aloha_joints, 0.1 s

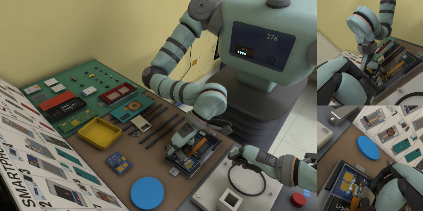R joints 59 20 -57 109 71 -147 148, 478 -17 13, 1 0 -100, 95 -32 1, 13, tips 15 21 90, 14 57 91, 6 36 62. L joints 35 61 -27 115 126 -58 -34, 438 129 78, 1 -45 -89, -14 88 -45, 0, tips 18 -37 67, 15 -38 104, 5 -37 62. Torso joints 163. Base. Camera 804 197 537, -56 -52 -64, -69 73 1
[0.614, 1.068, -0.477, 2.012, 2.199, -1.018, -0.601, 0.00, 0.018, -0.037, 0.067, 0.015, -0.038, 0.104, 0.005, -0.037, 0.062, 1.035, 0.355, -0.986, 1.908, 1.237, -2.562, 2.577, 0.16, 0.015, 0.021, 0.090, 0.014, 0.057, 0.091, 0.006, 0.036, 0.062, 0.163, 0.000, 0.000, 0.000]

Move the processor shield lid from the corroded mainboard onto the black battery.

[0.615, 1.067, -0.478, 2.011, 2.200, -1.019, -0.601, 0.00, 0.018, -0.037, 0.067, 0.015, -0.039, 0.105, 0.005, -0.037, 0.063, 1.052, 0.383, -1.004, 1.914, 1.197, -2.468, 2.487, 0.17, 0.014, 0.020, 0.091, 0.014, 0.058, 0.091, 0.006, 0.036, 0.062, 0.163, 0.000, 0.000, 0.000]
